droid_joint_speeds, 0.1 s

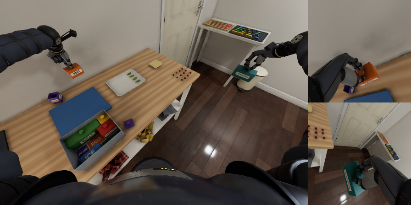R joints 78 64 -65 50 87 -62 -17, 626 -601 182, -1 0 -100, 100 -2 -1, 14, tips 15 33 124, 23 61 125, 7 63 125, -10 43 56, -22 42 51. L joints 103 44 -117 56 73 -65 71, 700 491 184, 1 1 -100, -61 -79 -1, 13, tips 15 -32 124, 24 -61 126, 6 -59 125, -10 -42 56, -22 -42 51. Torso joints 712. Base. Camera 122 -4 572, 57 -3 -82, -5 -100 0

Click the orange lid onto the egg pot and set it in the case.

[-0.01, 0.02, 0.00, 0.02, 0.01, 0.00, 0.00, 1.00, 0.000, 0.000, 0.000, 0.000, 0.000, 0.000, 0.000, 0.000, 0.000, 0.000, 0.000, 0.000, 0.000, 0.000, 0.000, 0.02, 0.02, -0.01, 0.05, -0.02, -0.01, 0.02, 1.00, 0.000, 0.000, 0.000, 0.000, 0.000, 0.000, 0.000, 0.000, 0.000, 0.000, 0.000, 0.000, 0.000, 0.000, 0.000, 0.000, -0.006, 0.000, 0.00]
